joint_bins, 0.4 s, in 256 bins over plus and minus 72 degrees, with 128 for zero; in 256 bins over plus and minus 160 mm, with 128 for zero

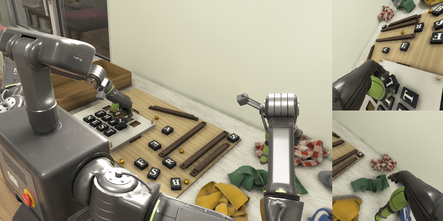R joints 77 69 -42 103 -105 93 -154, 480 -387 219, 0 0 -100, 100 0 0, 96, tips 15 -12 123, 21 106 124, 4 106 125, -13 107 122, -28 104 102. L joints 118 64 -119 126 80 -51 27, 421 205 72, -3 8 -100, -80 60 7, 16, tips 15 -26 124, 16 -69 125, 6 -45 62, -10 -43 56, -22 -42 51. Torso joints 300. Base. Camera -211 -552 724, 66 54 -52, 66 -75 5

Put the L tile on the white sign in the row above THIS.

128 128 128 128 128 128 128 255 128 128 128 128 128 128 128 128 128 128 128 128 128 128 128 123 133 132 108 162 126 59 3 128 128 128 128 128 128 128 128 128 128 128 128 128 128 128 128 128 128 128
